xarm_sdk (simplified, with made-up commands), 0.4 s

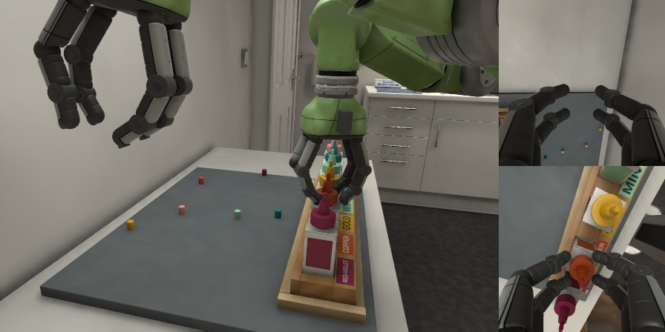R 410 114 146, 0 0 -100, -93 -36 0, 26, tips 19 -21 146, 18 21 146, -18 21 147, -18 -21 146. L 596 384 297, 23 8 -97, 97 4 24, 33, tips 18 24 147, 18 -24 147, -18 -24 146, -18 24 147. Base. Camera 403 651 355, 23 -92 -31, -97 -25 2
right.set_servo_cartesian([410.4, 113.8, 146.1, -180.0, 0.3, -68.7])
right.set_gripper_position(178)
right.move_thumb(18.9, -21.2, 146.2)
right.move_index(18.4, 21.2, 146.3)
right.move_middle(-18.4, 21.3, 146.9)
right.move_ring(-18.4, -21.1, 146.1)
left.set_servo_cartesian([596.0, 383.7, 296.9, 166.2, -4.0, 93.5])
left.set_gripper_position(221)
left.move_thumb(18.0, 24.4, 146.9)
left.move_index(18.4, -24.4, 146.9)
left.move_middle(-18.4, -24.1, 146.4)
left.move_ring(-18.4, 24.5, 146.8)
base.move(0.0, 0.0, 0.0)

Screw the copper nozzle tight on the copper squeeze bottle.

right.set_servo_cartesian([410.4, 114.3, 145.4, -179.9, 0.3, -11.8])
right.move_thumb(18.9, -21.6, 146.2)
right.move_index(18.4, 21.1, 146.3)
right.move_middle(-18.4, 21.2, 147.0)
right.move_ring(-18.4, -21.5, 146.1)
left.set_servo_cartesian([596.1, 383.7, 296.4, 166.2, -4.0, 93.5])
left.set_gripper_position(225)
left.move_index(18.4, -25.4, 146.9)
left.move_middle(-18.4, -24.2, 146.0)
left.move_ring(-18.4, 24.4, 146.8)
